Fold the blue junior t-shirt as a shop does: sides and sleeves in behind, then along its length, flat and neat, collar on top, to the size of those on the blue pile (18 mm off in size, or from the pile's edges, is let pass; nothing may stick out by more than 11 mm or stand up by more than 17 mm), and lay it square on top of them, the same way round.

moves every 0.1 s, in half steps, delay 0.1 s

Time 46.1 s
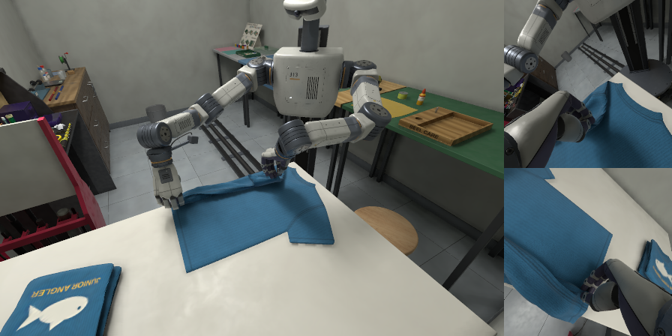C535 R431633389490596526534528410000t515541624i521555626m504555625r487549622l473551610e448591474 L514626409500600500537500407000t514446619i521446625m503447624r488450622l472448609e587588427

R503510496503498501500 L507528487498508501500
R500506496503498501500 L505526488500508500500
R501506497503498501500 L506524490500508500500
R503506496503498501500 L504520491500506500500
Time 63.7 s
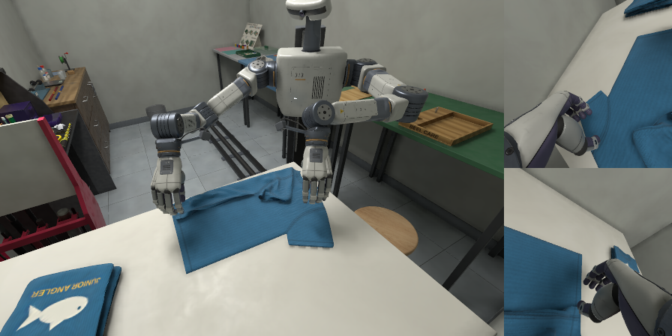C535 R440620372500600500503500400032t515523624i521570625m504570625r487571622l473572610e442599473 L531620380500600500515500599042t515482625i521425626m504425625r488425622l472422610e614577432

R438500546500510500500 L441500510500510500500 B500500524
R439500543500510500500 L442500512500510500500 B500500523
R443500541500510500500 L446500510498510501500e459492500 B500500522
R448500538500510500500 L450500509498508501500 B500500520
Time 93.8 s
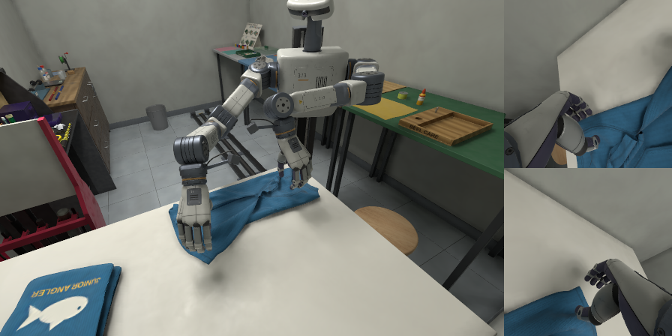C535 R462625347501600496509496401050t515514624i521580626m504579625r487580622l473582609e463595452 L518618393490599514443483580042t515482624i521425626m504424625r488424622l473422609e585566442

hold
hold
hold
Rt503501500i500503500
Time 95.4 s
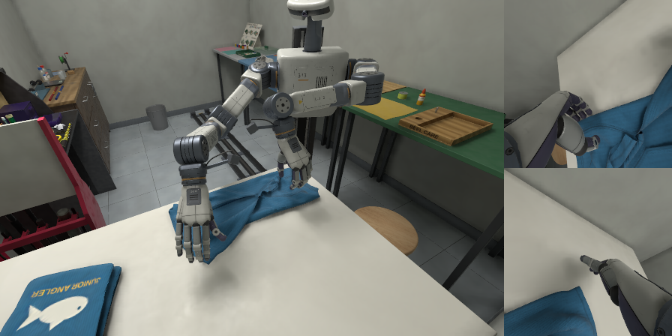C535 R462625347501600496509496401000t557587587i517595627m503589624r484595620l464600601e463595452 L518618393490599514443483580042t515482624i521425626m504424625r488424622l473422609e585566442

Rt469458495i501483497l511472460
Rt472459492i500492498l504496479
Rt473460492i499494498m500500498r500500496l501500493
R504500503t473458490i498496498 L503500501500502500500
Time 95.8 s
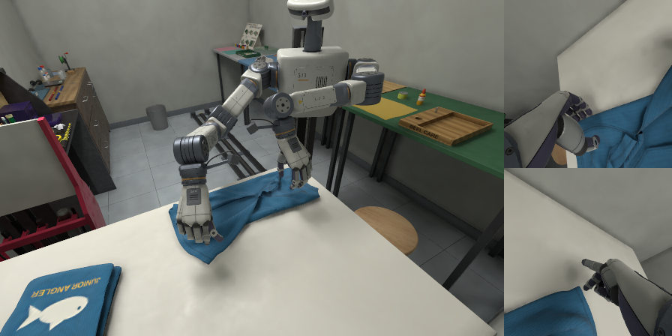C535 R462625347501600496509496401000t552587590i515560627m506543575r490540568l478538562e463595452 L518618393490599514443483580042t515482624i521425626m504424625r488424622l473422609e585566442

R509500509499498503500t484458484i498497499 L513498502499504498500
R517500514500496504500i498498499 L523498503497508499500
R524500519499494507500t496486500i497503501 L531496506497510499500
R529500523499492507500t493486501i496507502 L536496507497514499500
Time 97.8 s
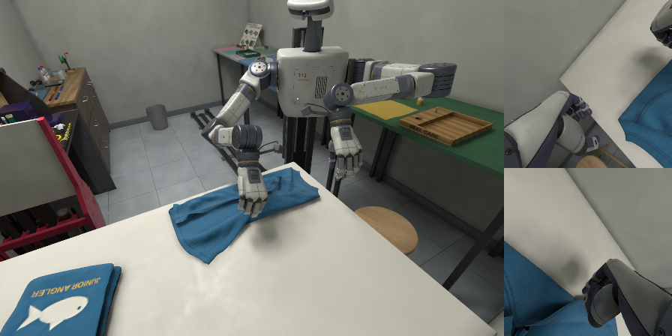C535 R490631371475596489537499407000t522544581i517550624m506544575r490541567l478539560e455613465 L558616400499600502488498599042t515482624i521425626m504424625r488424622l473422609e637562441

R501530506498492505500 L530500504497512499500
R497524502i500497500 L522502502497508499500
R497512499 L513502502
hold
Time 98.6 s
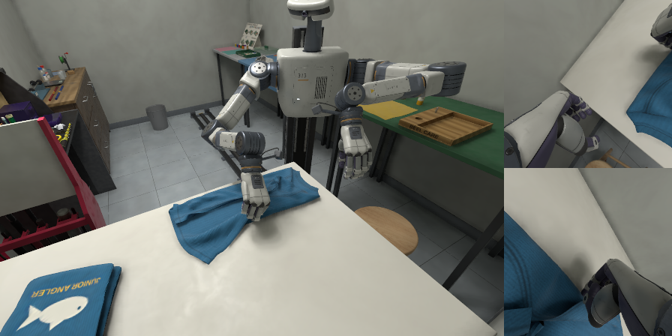C535 R491637372472595487541500409000t522544580i517546624m506544575r490541567l478539560e454616467 L564616401500600500496500600042t515482624i521425626m504424625r488424622l473422609e645562444

R499504494
R496508489
R491510484
R488506486
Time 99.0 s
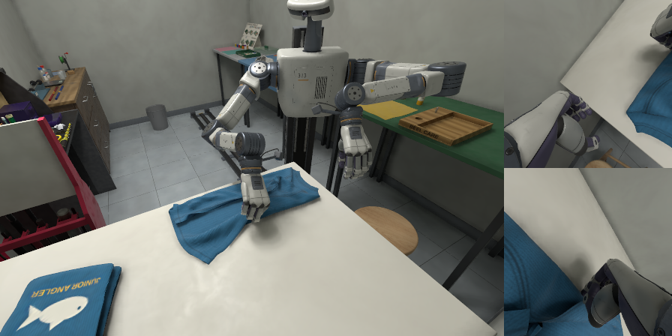C535 R490638371471595487541500409000t522544580i518546624m506544575r490541567l478539560e455616467 L564616401500600500496500600042t515482624i521425626m504424625r488424622l473422609e645562444

R483504486
R480500488
R474500487
R474500487
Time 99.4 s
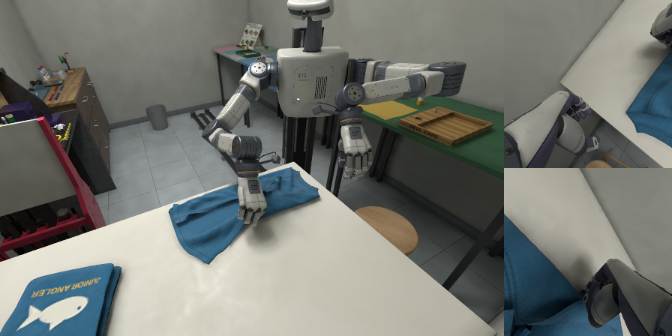C535 R488639369471595487541500409000t522544580i518546624m506544575r490541567l478539560e455615466 L564616401500600500496500600042t515482624i521425626m504424625r488424622l473422609e645562444

R473500485
R471500484
R468500484
R465500483
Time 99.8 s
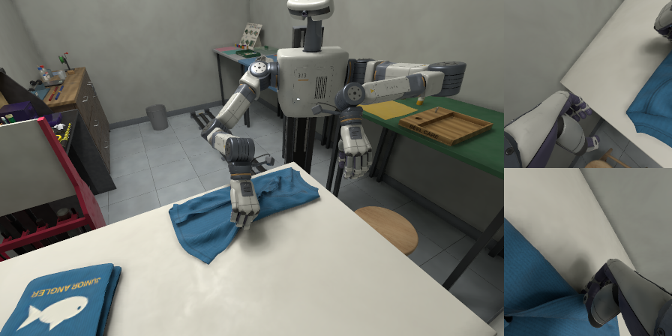C535 R483638366472595487541500409000t522544580i518546624m506544575r490541567l478539560e454614466 L564616401500600500496500600042t515482624i521425626m504424625r488424622l473422609e645562444

R464500481
R462500480
R461500478
R459500479
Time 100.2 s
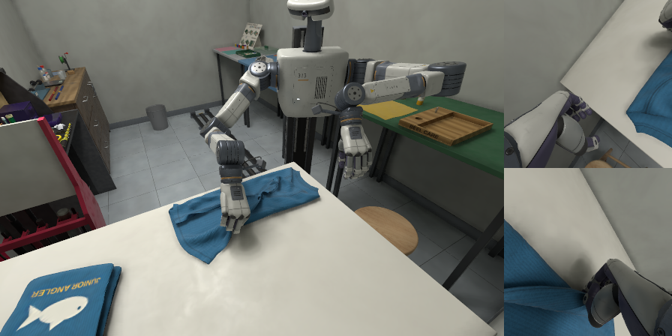C535 R476638363471595488541500409000t522544580i518546624m506544575r490541567l478539560e454612465 L564616401500600500496500600042t515482624i521425626m504424625r488424622l473422609e645562444

R462498480
R464496481
R468496484
R472498486
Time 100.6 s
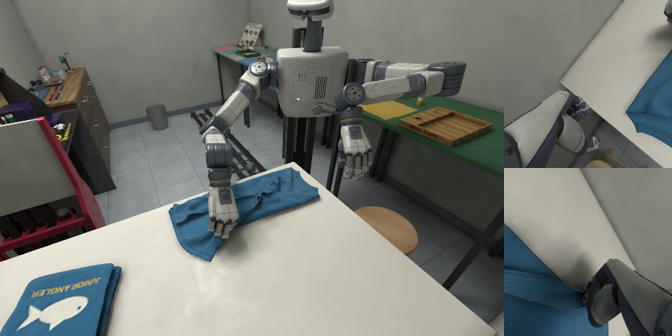C535 R468638359472595487541500409000t522544580i518546624m506544575r490541567l478539560e454610464 L564616401500600500496500600042t515482624i521425626m504424625r488424622l473422609e645562444

R482500492
R493498495
R499500498
hold
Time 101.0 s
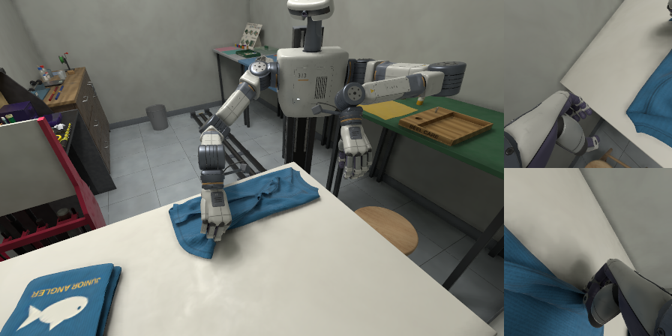C535 R465638357472595488541500409000t522544580i518546624m506544575r490541567l478539560e454608463 L564616401500600500496500600042t515482624i521425626m504424625r488424622l473422609e645562444

hold
R492502493505502502500
R486504487512504500500
R480502481517504502500
R481502483517504502500
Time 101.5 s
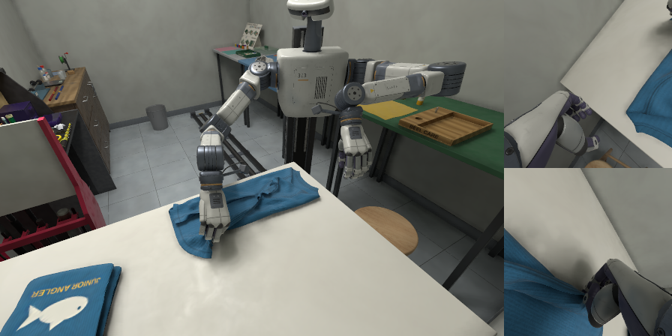C535 R463638356471595491540503408000t522544580i518546624m506544575r490541567l478539560e456607461 L564616401500600500496500600042t515482624i521425626m504424625r488424622l473422609e645562444

R481500483516504505500
R481500486516504505500
R479498487516506505500
R480496488515506503500
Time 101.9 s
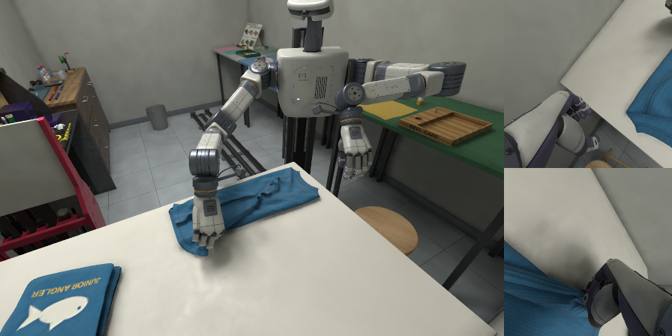C535 R460638353469595502538514408000t522544580i518546624m506544575r490541567l478539560e462599454 L564616401500600500496500600042t515482624i521425626m504424625r488424622l473422609e645562444

R481492490515506503500
R484490495515504503500
R485488502511502503500
R485488506
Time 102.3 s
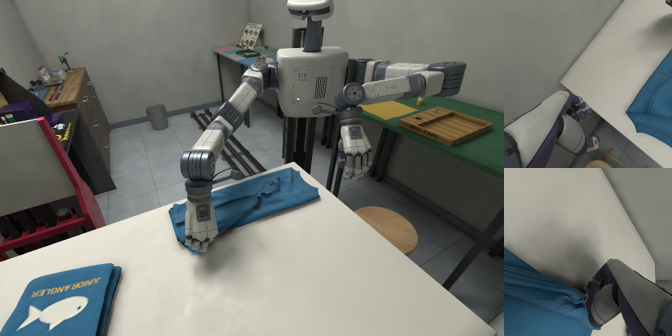C535 R456637352468594513534524409000t522544580i518546624m506544575r490541567l478539560e471588447 L564616401500600500496500600042t515482624i521425626m504424625r488424622l473422609e645562444

R483486510
R483486510
R489490509
hold
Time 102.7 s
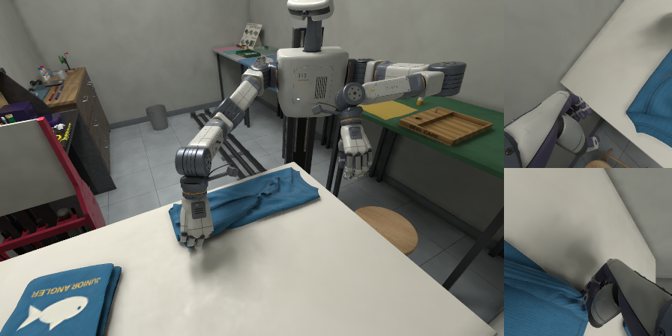C535 R453635353467593515533527410000t522544580i518546624m506544575r490541567l478539560e470587447 L564616401500600500496500600042t515482624i521425626m504424625r488424622l473422609e645562444

hold
hold
hold
R496498505
R490496510
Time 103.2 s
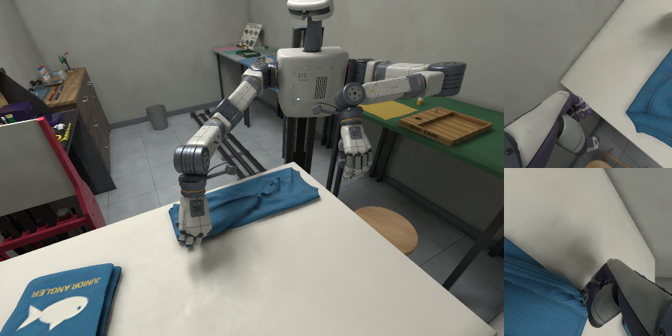C535 R452634354467593515533527410000t522544580i518546624m506544575r490541567l478539560e469587447 L564616401500600500496500600042t515482624i521425626m504424625r488424622l473422609e645562444

R485496515
R485498518
R484500520
R485500522
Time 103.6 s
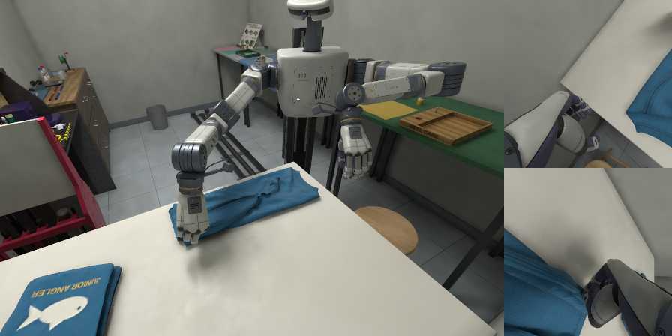C535 R450634356467593515533527410000t522544580i518546624m506544575r490541567l478539560e465590450 L564616401500600500496500600042t515482624i521425626m504424625r488424622l473422609e645562444

R485502522
R487502521
R488502523
R489502522
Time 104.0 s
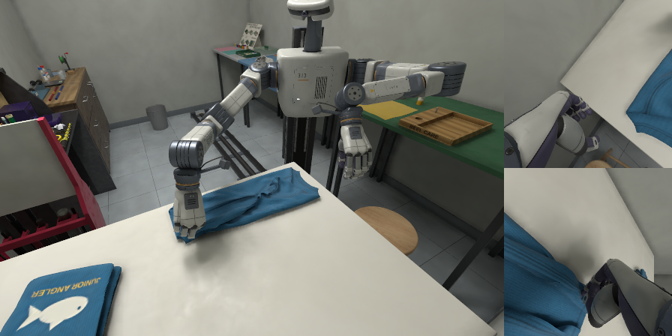C535 R448634360467593515533527410000t522544580i518546624m506544575r490541567l478539560e459594454 L564616401500600500496500600042t515482624i521425626m504424625r488424622l473422609e645562444

R493502516
hold
hold
hold
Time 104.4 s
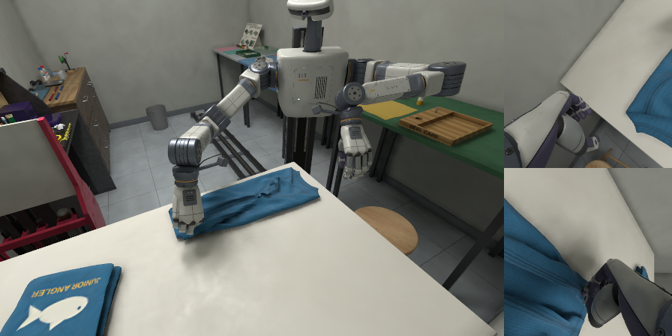C535 R446634363467593515533527410000t522544580i518546624m506544575r490541567l478539560e456596456 L564616401500600500496500600042t515482624i521425626m504424625r488424622l473422609e645562444

hold
hold
R500498500
R499492498499502498500
R497484499495502496500
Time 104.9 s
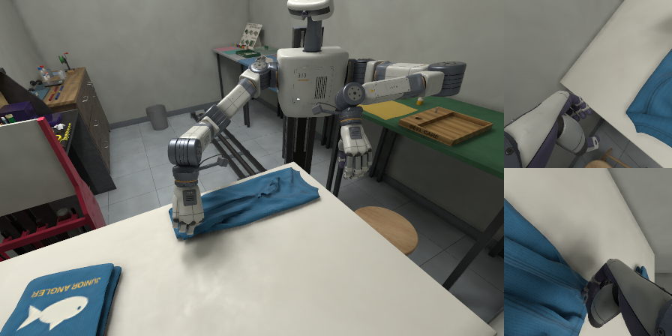C535 R446634363467593515533527410000t522544580i518546624m506544575r490541567l478539560e456596456 L564616401500600500496500600042t515482624i521425626m504424625r488424622l473422609e645562444

R496474500494504494500
R492470502492506493500e480492509
R487466501492506493500
R480466502489506492500
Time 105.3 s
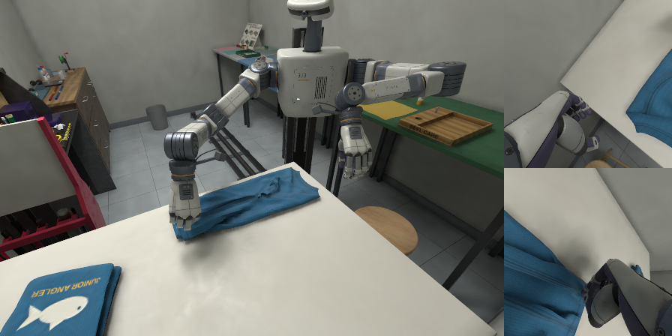C535 R445629363471595512532522408000t522544580i518546624m506544575r490541567l478539560e454595457 L564616401500600500496500600042t515482624i521425626m504424625r488424622l473422609e645562444

R473466501491506491500
R465468503490508490500
R461474504488508491500
R457480505488508491500
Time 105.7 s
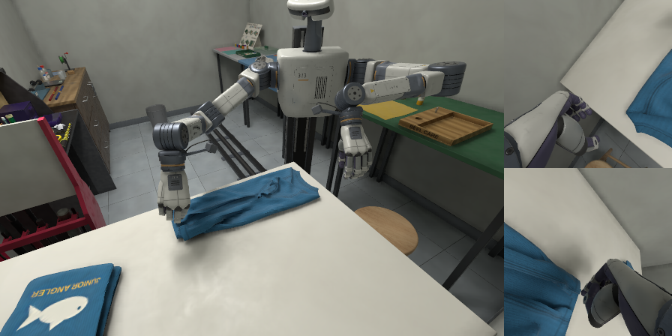C535 R440623363477597507529514405000t522544580i518546624m506544575r490541567l478539560e451594459 L564616401500600500496500600042t515482624i521425626m504424625r488424622l473422609e645562444

R456488506489508492500
R457490505491508491500
R461494504491506491500
R465496503492506493500
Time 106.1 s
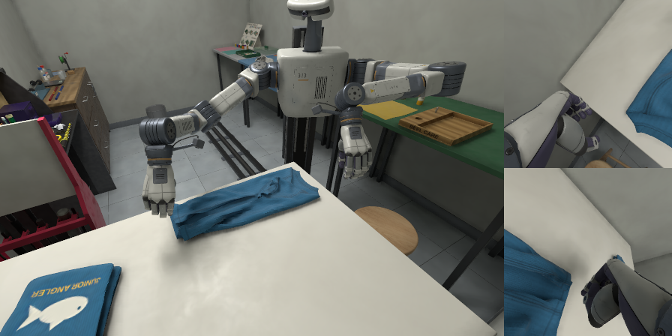C535 R432620364483598501524505403000t522544580i518546624m506544575r490541567l478539560e446594463 L564616401500600500496500600042t515482624i521425626m504424625r488424622l473422609e645562444

R468498504493504495500
R475498505494504497500
R486500503496502497500
hold
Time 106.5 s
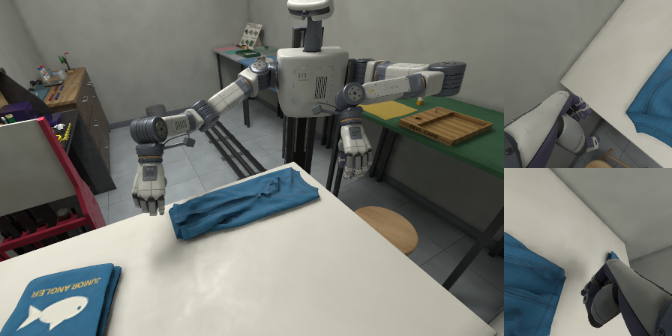C535 R427620365486599497522500402000t522544580i518546624m506544575r490541567l478539560e444594465 L564616401500600500496500600042t515482624i521425626m504424625r488424622l473422609e645562444

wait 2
Rt499501502i499505501
Rt499500514i498519504m499501511r500499504l500500501
Rt497484537i499536505m499509532r499501525l501497514
Rt495455542i501549501m498538547r498527550l499510538
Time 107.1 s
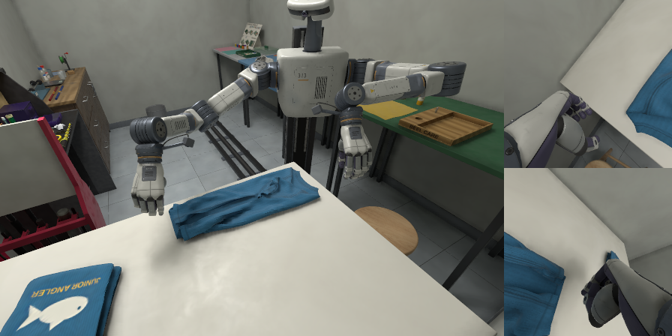C535 R427620365486599497521500402000t521544584i517549625m506543577r490540567l478539560e444594465 L564616401500600500496500600042t515482624i521425626m504424625r488424622l473422609e645562444

Rt495445528i504545497m499559539r497556550l495543547
Rt497460509i504527496m499553519r499559530l493562530
Rt499481498i503515496r499543506l496555505
Rt499494498m500511499r500517498l498529493
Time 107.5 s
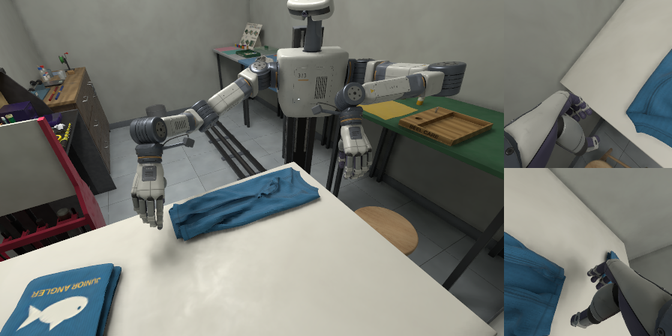C535 R427620365486599497521500402089t516494625i520600626m504596626r487587623l474574610e444594465 L564616401500600500496500600042t515482624i521425626m504424625r488424622l473422609e645562444

Rr500509498l500512495
Rt500504501i500496501m500497500r500498499l500495502
R500500500499500498500t500516501i500484501m500488500r500488500l500493504
R503500501496498497500t500516501i500484501l500490505
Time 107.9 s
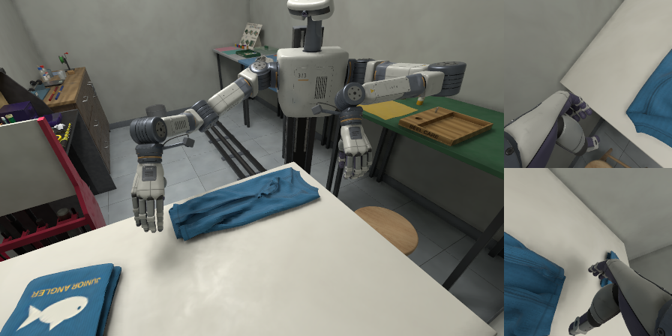C535 R427620365486599497521500402096t515489623i521605624m504606625r488605621l472602604e444594465 L564616401500600500496500600042t515482624i521425626m504424625r488424622l473422609e645562444

R504500503493498495500t500512500i500488500m500489500r500487500l500488502
R505498504491496496500t500511500i500488500m500488500r500488500l500488502
R506498506490496494500t500513500i500488500m500488500r500488500l500487501
R507500505490496494500t500513500i500488500m500488500r500488500l500488500
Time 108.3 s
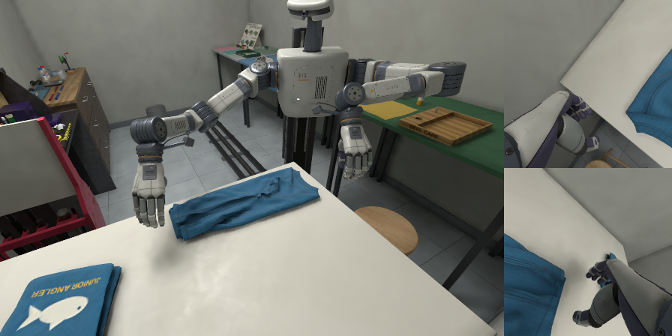C535 R428620365488599493523496403068t515506624i521587625m504591626r488588621l473585609e443596467 L564616401500600500496500600042t515482624i521425626m504424625r488424622l473422609e645562444

R509502504486496492500t500511500i500488500m500488500r500488500l500489500
R509500504486496492500t500509500i500490500m500488500r500489500l500497500
R510500506486494492500t500503500i500495500m500489500r500495500l500497500
R510500506486494492500t500503500i500497500m500494500r500496500
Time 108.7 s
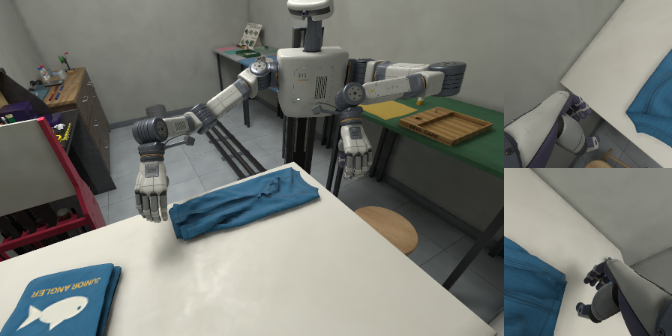C535 R429620366493599485525487404037t515521625i521571625m504575626r488573622l472572609e440600471 L564616401500600500496500600042t515482624i521425626m504424625r488424622l473422609e645562444

R510502506483494491500i500498500m500499500
R510500506483494491500t500506499i500495499m500500499
R510500506483494491500t500501500i500499500m500499500
R511500508483494491500t500501500i500501500
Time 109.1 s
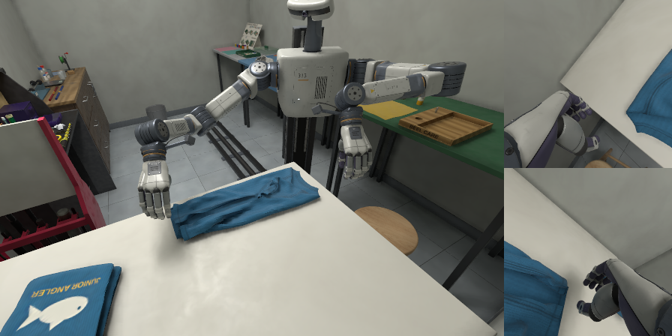C535 R431620366499597475528476407030t515524624i521568625m504570625r488569622l472571609e438605476 L564616401500600500496500600042t515482624i521425626m504424625r488424622l473422609e645562444

R513500507483494491500
R510500506483494491500
R510500506483494491500
R510502506483494491500
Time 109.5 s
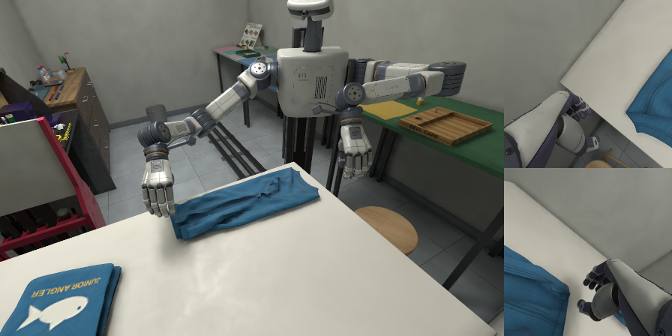C535 R434620367506593465529465411028t515525624i521568625m504568626r488569622l472571609e437609480 L564616401500600500496500600042t515482624i521425626m504424625r488424622l473422609e645562444

R510502506483494491500
R510502506485494490500e497518520
R510500506485494490500
R510500506486496492500
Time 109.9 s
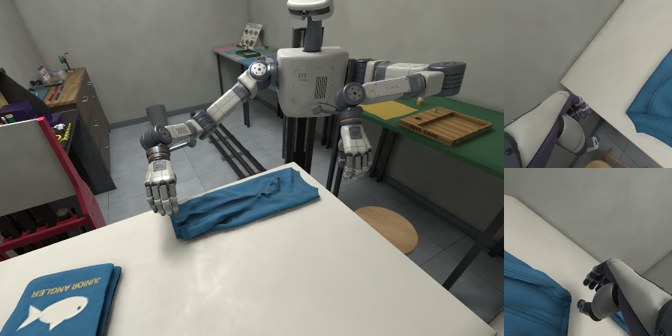C535 R436620368513589455530454417028t515525624i521568625m504568626r488569622l472571609e437613484 L564616401500600500496500600042t515482624i521425626m504424625r488424622l473422609e645562444

R509502504487496493500
R509502504487496493500
R506500503489496492500
R506500503490496494500
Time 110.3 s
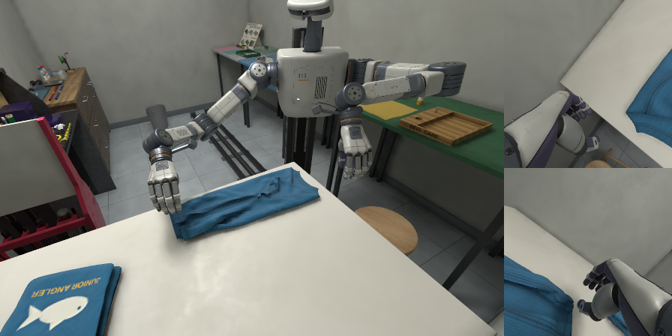C535 R438620368518584448530445422028t515525624i521568625m504568626r488569622l472571609e438617487 L564616401500600500496500600042t515482624i521425626m504424625r488424622l473422609e645562444

R506500503491496496500
R506504503493496495500
R508514498
R510524492
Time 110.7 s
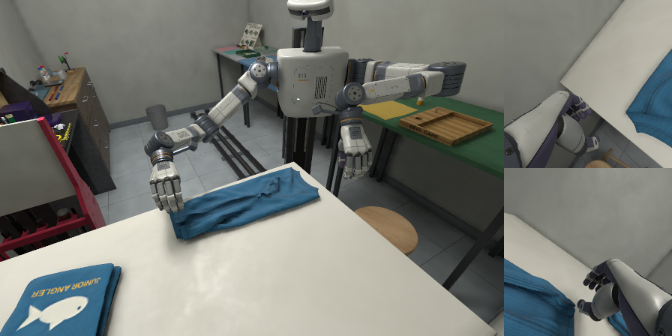C535 R439620369523580444530440426028t515525624i521568625m504568626r488569622l472571609e439619488 L564616401500600500496500600042t515482624i521425626m504424625r488424622l473422609e645562444

R512534489
R512536489498500501500
R509532488
R508528489
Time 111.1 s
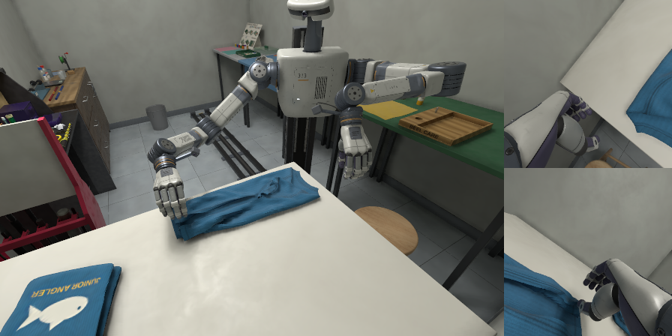C535 R441625367523579443530439427028t515525624i521568625m504568626r488569622l472571609e441622487 L564616401500600500496500600042t515482624i521425626m504424625r488424622l473422609e645562444

R505518493
R504508495
hold
hold
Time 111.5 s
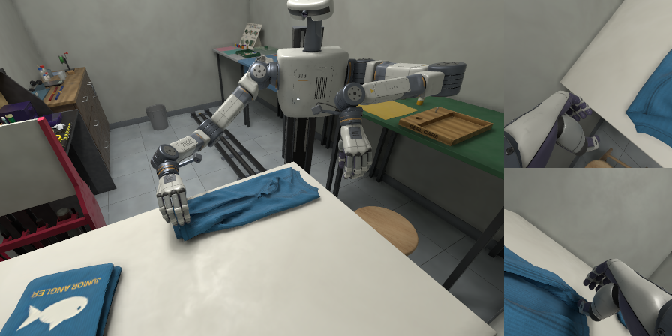C535 R442629366523579443530438427028t515525624i521568625m504568626r488569622l472571609e443623486 L564616401500600500496500600042t515482624i521425626m504424625r488424622l473422609e645562444

hold
R500506496
R501512493
R505516488
R507512487
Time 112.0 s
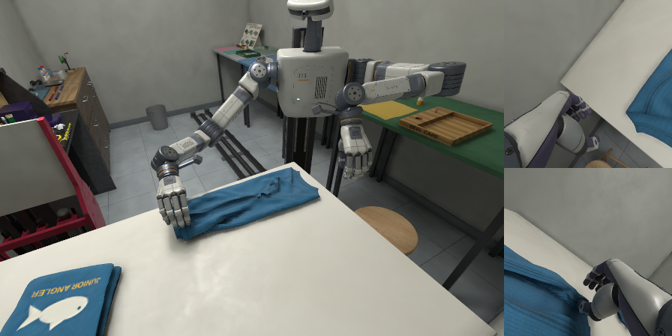C535 R443630365523579443530438427028t515525624i521568625m504568626r488569622l472571609e444623485 L564616401500600500496500600042t515482624i521425626m504424625r488424622l473422609e645562444

R507508484
R507504484
R509502483
R507502484
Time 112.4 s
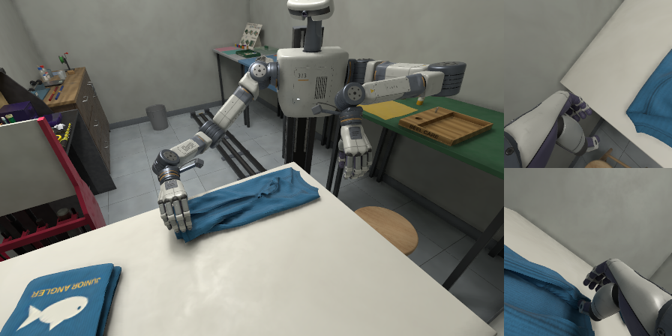C535 R444631362523579443530438427028t515525624i521568625m504568626r488569622l472571609e445623483 L564616401500600500496500600042t515482624i521425626m504424625r488424622l473422609e645562444

R505502488
hold
hold
hold
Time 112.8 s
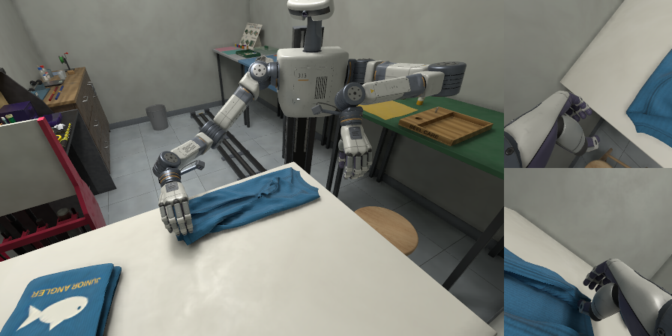C535 R445632360523579443530438427028t515525624i521568625m504568626r488569622l472571609e447623481 L564616401500600500496500600042t515482624i521425626m504424625r488424622l473422609e645562444

R499500503m500499500r500496500l500496500
Rt500505499i500498499m500498499r500494500l500494500
R498502505t500505500i500496500m500495500r500496500l500496500
R498504505m500495500r500495500l500495500
R497504506t500503500m500495500r500497500
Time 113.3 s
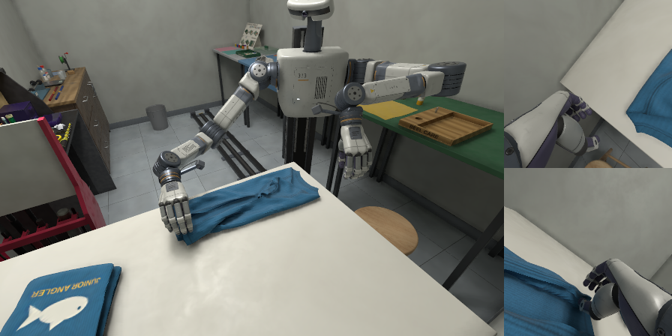C535 R445632361523579443530438427022t515529624i521566625m504565625r488564622l472566609e447623481 L564616401500600500496500600042t515482624i521425626m504424625r488424622l473422609e645562444

R497504504t500504500i500496500m500495500r500495500l500495500
R497504504t500504500i500495500m500495500
R498504505t500504500m500495500r500495500l501494500
R498504505t500504500i500495500m500495500r500495500l501494500
